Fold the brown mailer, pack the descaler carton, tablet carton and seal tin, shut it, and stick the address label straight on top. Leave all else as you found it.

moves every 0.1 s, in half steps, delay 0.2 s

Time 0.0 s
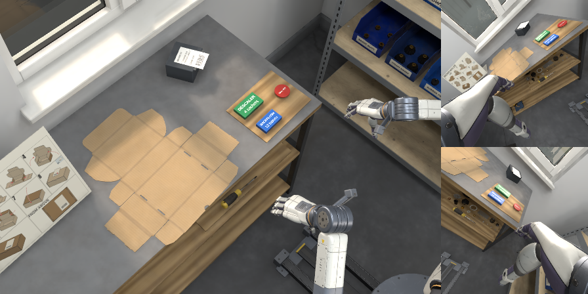C560 R626895503500600500430500571096t515488623i521606624m504606625r487607622l472604602e716883504 L560872410500600500570500429096t515512623i521394624m504394625r487393622l472396602e575870324

hold
Lt500501499i500498499
Lt500508497i500491496m500495498r500498499
Lt499515492i500484491m500490494r500492495l499495497
Lt501520487i500479485m500482487r500485490l499489492
Lt501517487i500484488m500482486r500483488l498483485
Lt499509491i500490490l499487488
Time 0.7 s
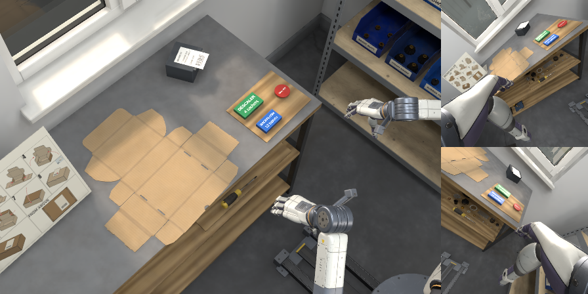C560 R626895503500600500430500571096t515488623i521606624m504606625r487607622l472604602e716883504 L560872410500600500570500429096t515520620i521388622m504389623r487390620l472394602e575870324

Lt499504495m500493494r500492494
Li500498497m500497498r500494495l499496495
Ll499497496
Rt500499499i500502499
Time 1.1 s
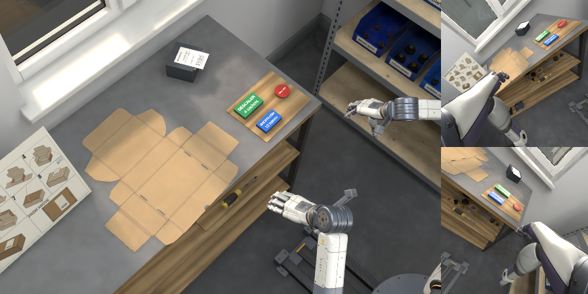C560 R626895503500600500430500571096t515488623i521606624m504606625r487607622l472604602e716883504 L560872410500600500570500429096t515536607i521371608m504371609r487373608l470378588e575870324

Rt500492497i500509496m500505498r500503499
Rt498485492i500516491m500513493r500510495l499505497
Rt499480487i500521485m500518487r500515490l499511492
Rt500484487i500514488m500517486r500516488l498517485
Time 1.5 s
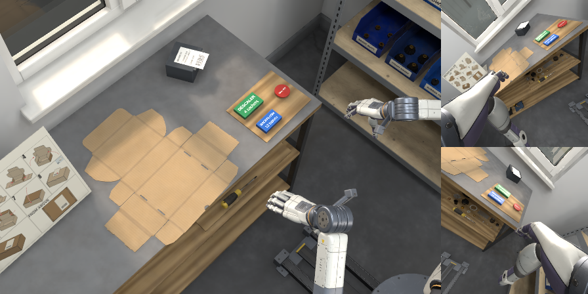C560 R626895503500600500430500571096t515486622i521607624m504607625r487607621l472604602e716883504 L560872410500600500570500429096t515537606i521371607m504369608r487369604l470377586e575870324

Rt500491492i500510490m500512490l499513488
Rt501496495i500506494r500508493
Rr500506495l499504495
Ri500501499l499503496
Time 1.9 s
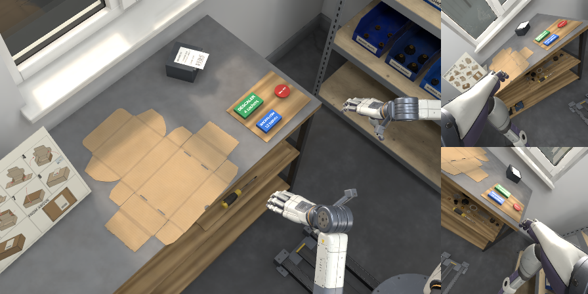C560 R626895503500600500430500571096t514465608i521626610m504628610r487625609l470620589e716883504 L560872410500600500570500429096t515537606i521371607m504369608r487369604l470377586e575870324

R500498500 L500498500
R500492500e500492500 L500492500e500492500
R500482500e500482500 L500482500e500482500
R500472500e500472500 L500472500e500472500
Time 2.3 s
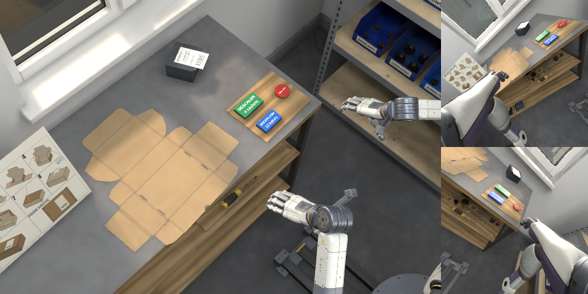C560 R626895503500600500430500571096t515464606i521630607m504630608r487631605l470623586e716883504 L560872410500600500570500429096t515537606i521371607m504369608r487369604l470377586e575870324

R500466500e500466500 L500466500e500464500
R500458500e500458500 L500458500e500460500
R500452500e498454500 L500452500e500456502
R500448500e498452498 L500448500e500452504
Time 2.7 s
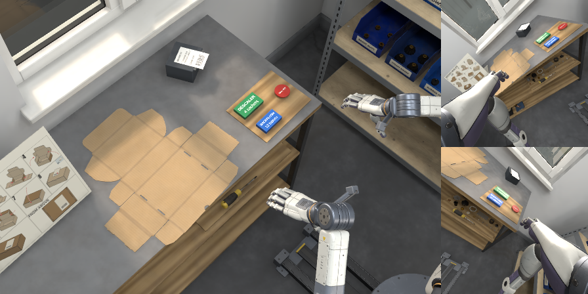C560 R626889503500600500430500571096t515464606i521630607m504630608r487631604l470623586e716878504 L560866410500600500570500429096t515537606i521371607m504369608r487369604l470377586e575864324

R500450500e498452500 L500450500e500454502
R500456500e500456500 L500456500e500456500
R500456500e500456500 L500454500e500454500
R500456500e500456500 L500456500e500456500
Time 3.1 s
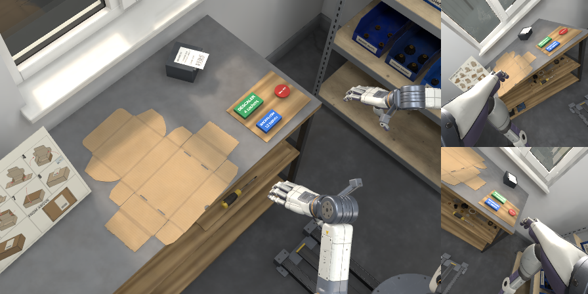C560 R626878503500600500430500571096t515464606i521630607m504630608r487631604l470623586e715867504 L560855410500600500570500429096t515537606i521371607m504369608r487369604l470377586e575854324

R500456500e500456500 L502456500e500456500
R500456500e500456500 L500456500e500456500
R500458500e500456500 L500458500e500456498
R500456500e500456500 L500458500e500456498
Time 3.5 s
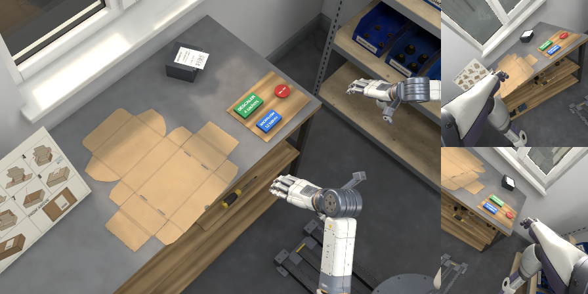C560 R626869503500600500430500571096t515464606i521630607m504630608r487631604l470623586e715858504 L560846410500600500570500429096t515537606i521371607m504369608r487369604l470377586e575845324

R500456500e500456500 L500456500e500456500
R500458500e500458500 L500458500e500458500
R500458500e500456500 L500456500e500458500
R500456500e500456500 L500456500e500458500
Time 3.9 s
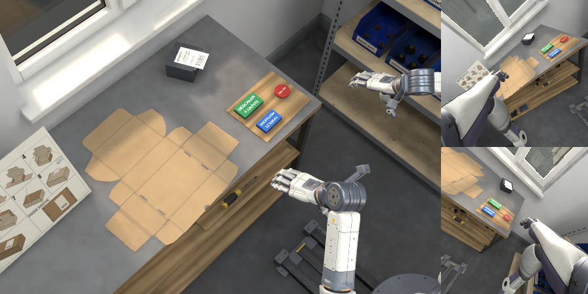C560 R626859503500600500430500571096t515464606i521630607m504630608r487631604l470623586e715848504 L560836410500600500570500429096t515537606i521371607m504369608r487369604l470377586e575835324

R500458500e500458500 L500458500e500458500
R500458500e500458500 L500458500e500458500
R500458500e500458500 L500458500e500458500
R500458500e500458500 L500458500e500458500
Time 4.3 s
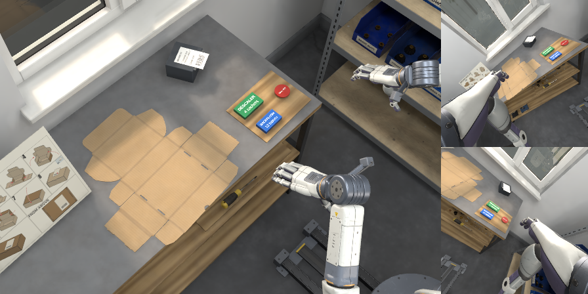C560 R626850503500600500430500571096t515464606i521630607m504630608r487631604l470623586e715839504 L560827410500600500570500429096t515537606i521371607m504369608r487369604l470377586e575826324

R500460500e500460500 L500460500e500460498
R500460500e500460500 L500460500e500458498
R500456500e500458500 L500458500e500458500
R500458500e500458500 L500458500e500458500
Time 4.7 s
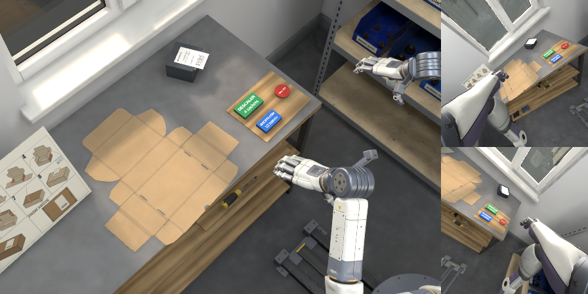C560 R626841503500600500430500571096t515464606i521630607m504630608r487631604l470623586e715830504 L560818410500600500570500429096t515537606i521371607m504369608r487369604l470377586e575817324

R500458500e500458500 L500458500e500458500
R500460500e502458500 L500460500e500458498
R500464500e502460500 L500464500e500460498
R500470500e502466502 L500470500e500464496
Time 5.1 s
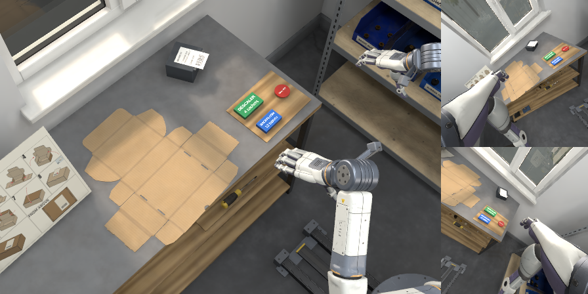C560 R626832503500600500430500571096t515464606i521630607m504630608r487631604l470623586e715821504 L560809410500600500570500429096t515537606i521371607m504369608r487369604l470377586e575808324

R500480500e502476502 L500480500e500476496
R500488500 L500488500e500486498
hold
hold
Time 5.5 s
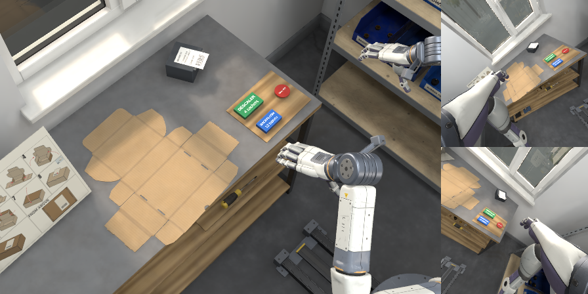C560 R626825503500600500430500571096t515464606i521630607m504630608r487631604l470623586e716814504 L561803410500600500570500429096t515537606i521371607m504369608r487369604l470377586e575800324

L500500500
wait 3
R498502498
R492506496496498502500
R486512492494496504500
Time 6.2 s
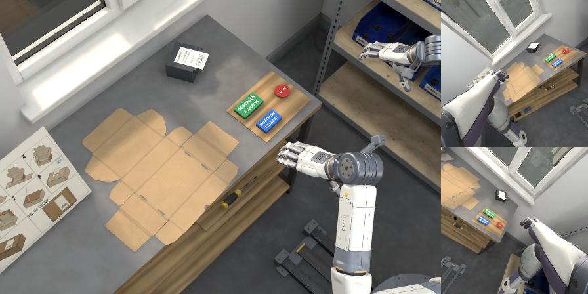C560 R626825503500600500430500571096t515464606i521630607m504630608r487631604l470623586e716813504 L561802410500600500570500429096t515537606i521371607m504369608r487369604l470377586e575800323

R482516488490496506500e496508500
R476520482488496508500e498506500
R472524478484494510500e496508500
R466528474482494510500e494516500
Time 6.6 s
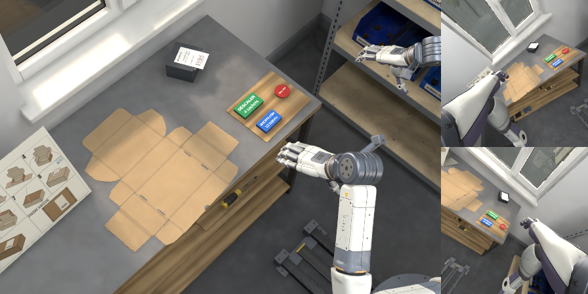C560 R623827501497600496429501570096t515464606i521630607m504630608r487631604l470623586e715815504 L561802410500600500570500429096t515537606i521371607m504369608r487369604l470377586e575800323

R462530470478494512500e494518500
R460532465474494514500e494522500
R459532461470494516500e496522500
R455534455466494518500e498522500
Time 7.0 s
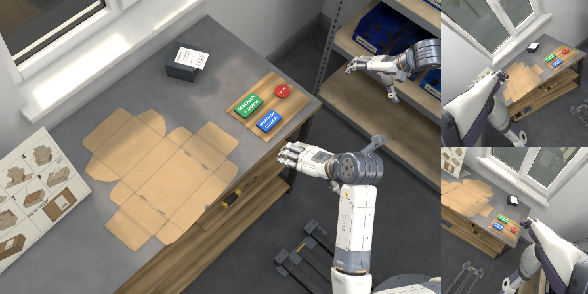C560 R616833495491598482425505566096t515464606i521630607m504630608r487631604l470623586e714817504 L561802410500600500570500429096t515537606i521371607m504369608r487369604l470377586e575800323

R453534453464496520500e498526500
R453530451460498521500e496528500
R453528449456502521500e494532498
R453524451452504521500e496532498
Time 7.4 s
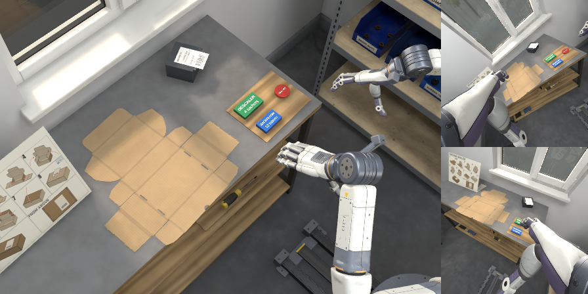C560 R605840485480589459422510561096t515464606i521630607m504630608r487631604l470623586e713822504 L561802410500600500570500429096t515537606i521371607m504369608r487369604l470377586e575800323

R453522455448506521500e492534496
R454520463444510521500e496538496
R454514469440514521500e494540494
R454514477438518521500e498540494
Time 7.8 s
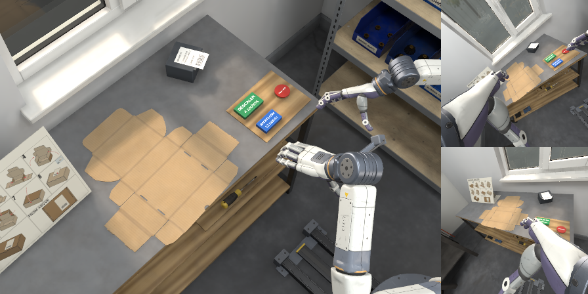C560 R595844474466566432421519558096t515464606i521630607m504630608r487631604l470623586e711829503 L561802410500600500570500429096t515537606i521371607m504369608r487369604l470377586e575800324

R456512491436522521500e494542492
R460514505436528521500e498542492
R462510515430532519500e498542490
R462490513418534521500e490544486
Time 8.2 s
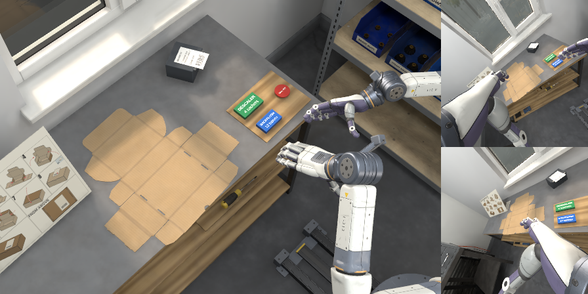C560 R584845468450524417423532556096t515464606i521630607m504630608r487631604l470623586e709837502 L561802410500600500570500429096t515537606i521371607m504369608r487369604l470377586e575800323

R464460506408530521500e482542482
R474440498404522523500
R482434496402514525500e476536478
R492438504400508525500e476538476
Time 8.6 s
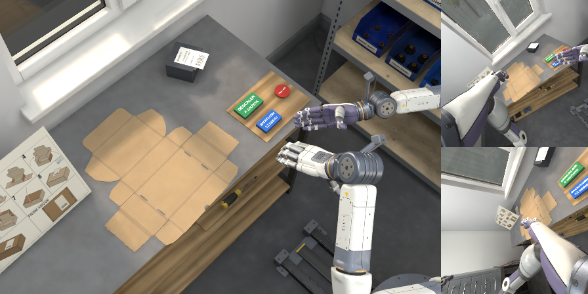C560 R575841472432469434429552548096t515464606i521630607m504630608r487631604l470623586e707847499 L561802410500600500570500429096t515537606i521371607m504369608r487369604l470377586e575800324

R500444512400504527500e476538474
R508452518396500529500e476538472
R514464520396496533500e478538472
R518470524396494537500e476538468
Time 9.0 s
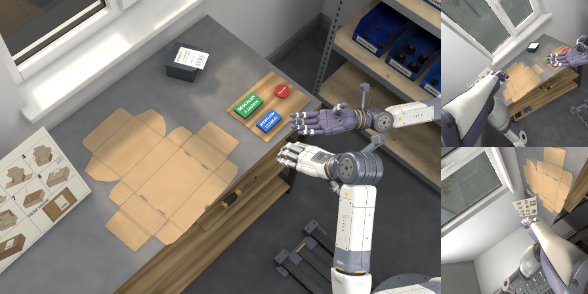C560 R573826474440423481420560510096t515464606i521630607m504630608r487631604l470623586e702854494 L561802410500600500570500429096t515537606i521371607m504369608r487369604l470377586e575800323

R522476526397494543500e473538462
R524476526395494553500e461538451
R526482526397498561500e451536443
R530498526397502565500e447532437
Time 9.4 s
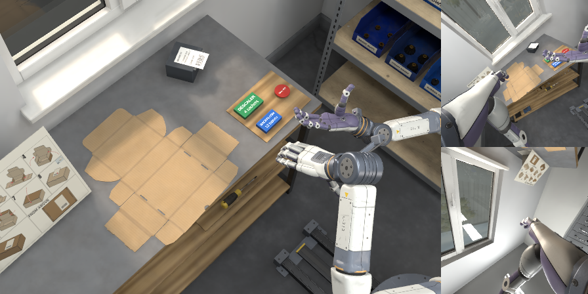C560 R578818482463418544408526470096t515464606i521630607m504630608r487631604l470623586e697862487 L561802410500600500570500429096t515537606i521371607m504369608r487369604l470377586e575800323

R536528534399510559500e457530437
R541568547403518549500e471532444
R547606549405524539500e481534450
R540638537402526531500e487530454
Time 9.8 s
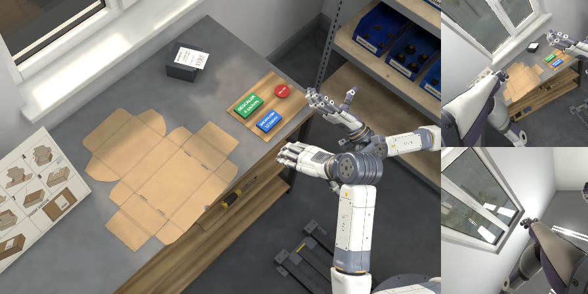C560 R586820490493462592411461477096t515464606i521630607m504630608r487631604l470623586e687869475 L560802410500600500570500429096t515537606i521371607m504369608r487369604l470377586e575800324

R512644510408514521500e486516466
R482628484422498511500e488504480
R466610468434490507500e488496490
R467596460438490505500e488494494
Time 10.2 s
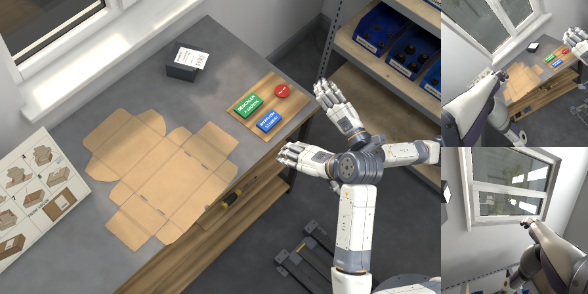C560 R593849497508530595424440526096t515464606i521630607m504630608r487631604l470623586e684875466 L561802410500600500570500429096t515537606i521371607m504369608r487369604l470377586e575800324

R473588456440492503500e490494496
R481580452444494503500e492494498
R487574448446498503500e494494498
R491566446448500501500e494496498
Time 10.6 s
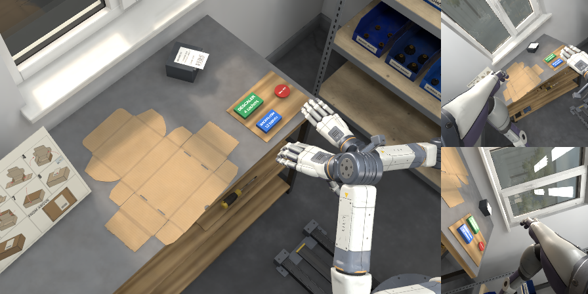C560 R587872489501570571424454546096t515464606i521630607m504630608r487631604l470623586e682874464 L561802410500600500570500429096t515537606i521371607m504369608r487369604l470377586e575800323

R493556446452502499500e492494498
R497550446456502497500e492496498
R499544448460504497500e494496498
R503538452462504497500e496496498
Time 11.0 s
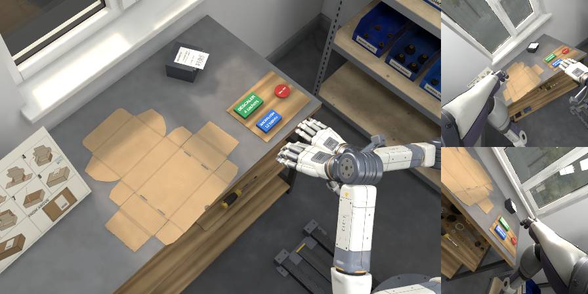C560 R584888476499592540425473560096t515464606i521630607m504630608r487631604l470623586e680873464 L561802410500600500570500429096t515537606i521371607m504369608r487369604l470377586e575800323

R505530456466506496500e496494500
R504524464472506496500e496492504
R504520472478506498500e498492508
R504516482482506498500e500492510
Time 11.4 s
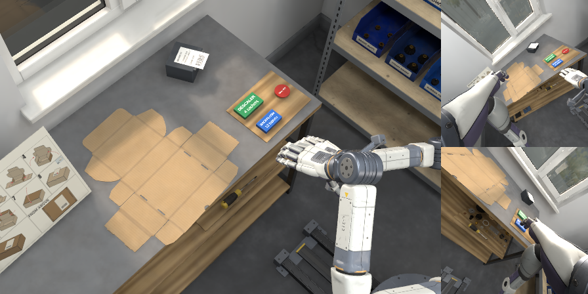C560 R584897464502599513427493568096t515464606i521630607m504630608r487631604l470623586e679872463 L561802410500600500570500429096t515537606i521371607m504369608r487369604l470377586e575800323

R506512488486506498500e502492510
R506508492488506498500e502490510
R504506496492504500500e502492510
R502506498496504500500
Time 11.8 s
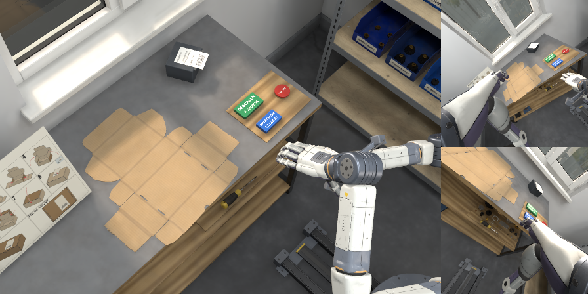C560 R585900459504600500430503571096t515464606i521630607m504630608r487631604l470623586e679871465 L561802410500600500570500429096t515537606i521371607m504369608r487369604l470377586e575800324

hold
hold
R500500502498500500500
hold
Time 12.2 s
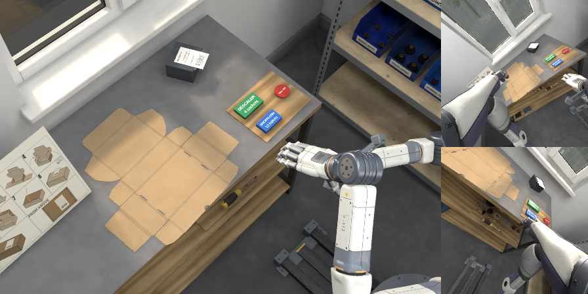C560 R586901458504600495432506573096t515464606i521630607m504630608r487631604l470623586e679870466 L561802410500600500570500429096t515537606i521371607m504369608r487369604l470377586e575800323

R502500500
hold
R500500500 Le506488492
Le512476484
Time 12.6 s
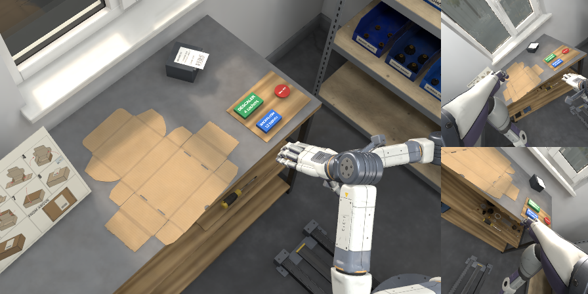C560 R586901458504600494432507573096t515464606i521630607m504630608r487631604l470623586e679870466 L561802410500600500570500429096t515537606i521371607m504369608r487369604l470377586e575800323

Le518466478
Le520464478
Le520464480
Le520466482
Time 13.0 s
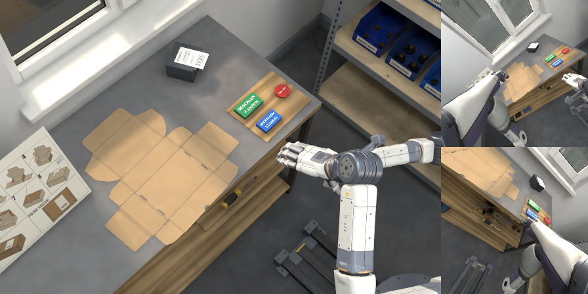C560 R586901458504600495432507573096t515464606i521630607m504630608r487631604l470623586e679870466 L561802410500600500570500429096t515537606i521371607m504369608r487369604l470377586e577795321

Le522464484
Le524464486
Re498494504 Le524462486
Le526462488
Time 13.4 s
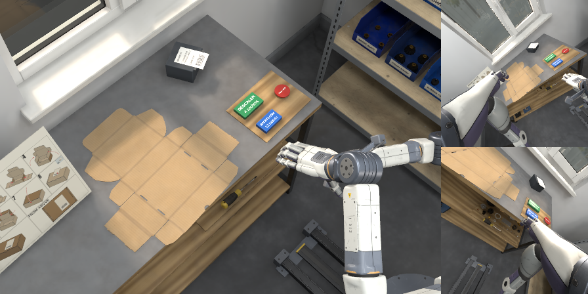C560 R586901458504600495432507573096t515464606i521630607m504630608r487631604l470623586e679870466 L560802410500600500570500429096t515537606i521371607m504369608r487369604l470377586e582788317

Le528460490
L500500502e530460492
Le534458494
L500500500e536456494
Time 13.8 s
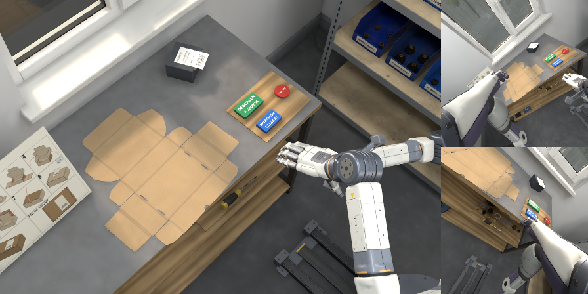C560 R586901458505600495432507573096t515464606i521630607m504630608r487631604l470623586e679869467 L561802410500600500570500429096t515537606i521371607m504369608r487369604l470377586e587780314

Le532462496
hold
hold
hold
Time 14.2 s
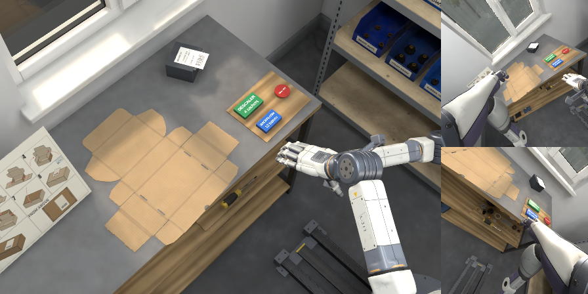C560 R586901458504600495432507573096t515464606i521630607m504630608r487631604l470623586e679869467 L560802410500600500570500429096t515537606i521371607m504369608r487369604l470377586e594771313

Rt500503503i500495504m500495504r500495504l502496504 L476540492500502500500t500496504i500504504m500505504r500505504l501504504e474536492
Rt500505505 L454576483498504498500t500495505i500505504e450576483
Ri500495504m500495504r500495504 L442596479498504498500i500504504m500505504r500505504e444596481
Rt500503503i500496503m500496503r500496504 L440594479500504498500t500497503i500504504m500504504r500504504l500499499e454592483
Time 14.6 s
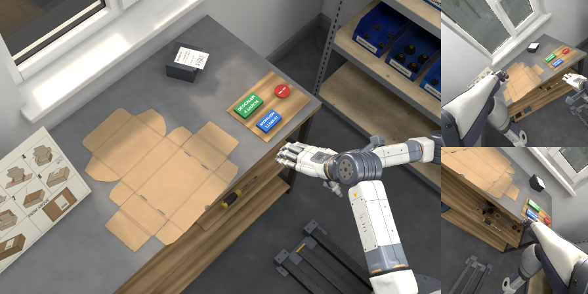C560 R586901459504600495432507573096t515464607i521629608m504629609r487630605l470621588e679869467 L559805410499600500570500428096t515536607i521371608m504371609r487370605l470379588e593773312

Rt500503502 L444594479500504498500t500497503e464588484
Rt500502501i500500501m500499500l499503497 L446590479498504500500t500499500i500502501m500501500e472580488
Rt500507504i500496502m500498501r500499500 L446590479498504500500t500492504i500505502m500503501
Rt500501501i500501500m500501500 L446590481500504500500t500499500i500501500m500501500
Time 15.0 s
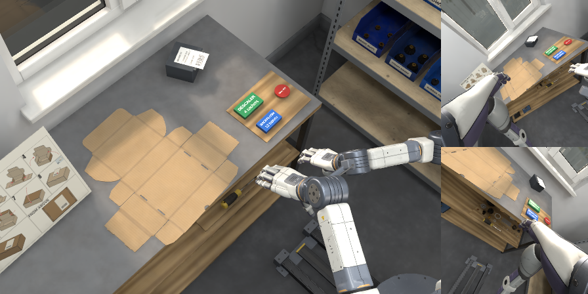C560 R586902458505600495432507573096t515469612i521622613m504623614r487624611l472616593e679869467 L547825405502600499567498426096t515530612i521377613m504377615r487376611l471383592e583792309

Rt500505503i500497502m500498501 L444594479500504500500i500499499
Rt500497499i500501500m500500501 L444594479498504500500t500503499i500498499m500499500
Rt500501501i500498501m500499501 L444592481498504500500
Rt500497498i500501499m500501500 L446590481500504498500
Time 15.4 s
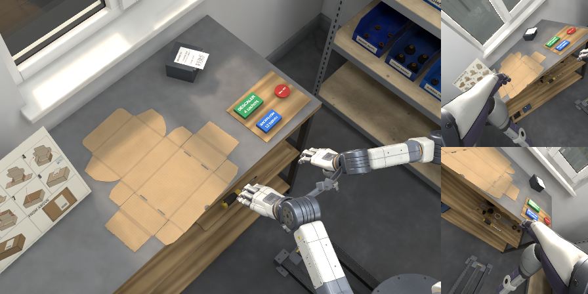C560 R586901458504600495432507573096t515474614i521622614m504623614r487623611l472618592e679869467 L535845401502600498565497424096t515528613i521379614m504378615r487377611l471382592e580804307

L446590481500504498500
L444592479500504500500
L444594479498504500500
L446592481498504500500
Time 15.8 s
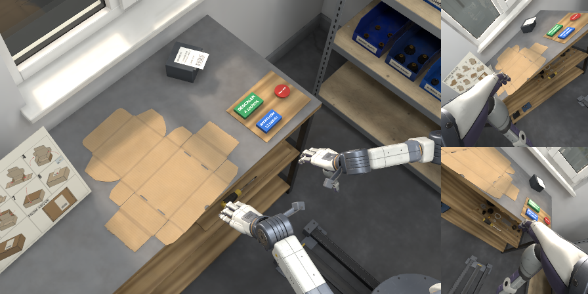C560 R586901458504600495432507573096t515472614i521621614m504622615r487623611l472618592e679869467 L523864397503600496562495422096t515529613i521378613m504377615r487377611l471382592e578810309

L446590481500504500500
L446590481500504500500
L448584481500504500500
L454574485
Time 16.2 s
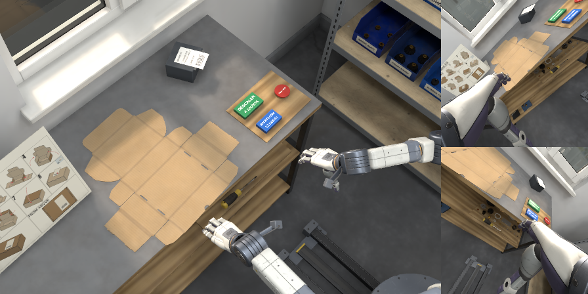C560 R586901458504600495432507573096t514472614i521622614m504623615r487623611l472618592e679869467 L511884393504600495559494420096t515529613i521378613m504377615r487377611l471382592e575816315

L468552490500502502500e492524528
L484528494e496512516
Le496502506
L500502498
